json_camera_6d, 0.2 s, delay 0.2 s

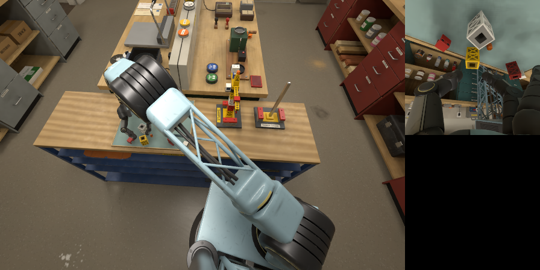R -324 -8 902, 20 84 50, 93 -32 17, 43, tips 0 -34 176, 30 125 157, 0 32 178, -30 125 157. Base. Camera 1701, 0 -49 -87
{"arm": {"position": [-0.324, -0.008, 0.902], "rotation": [-0.305, -0.434, 0.848, 0.932, -0.318, 0.172], "gripper": 0.043, "thumb": [0.000, -0.034, 0.176], "index": [0.030, 0.125, 0.157], "middle": [0.000, 0.032, 0.178], "ring": [-0.030, 0.125, 0.157]}, "base": [0.000, 0.000, 0.000]}

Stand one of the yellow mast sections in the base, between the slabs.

{"arm": {"position": [-0.324, 0.008, 0.927], "rotation": [-0.309, -0.434, 0.846, 0.932, -0.315, 0.179], "gripper": 0.043, "thumb": [0.000, -0.035, 0.176], "index": [0.030, 0.125, 0.157], "middle": [0.000, 0.032, 0.178], "ring": [-0.030, 0.124, 0.156]}, "base": [0.000, 0.000, 0.000]}
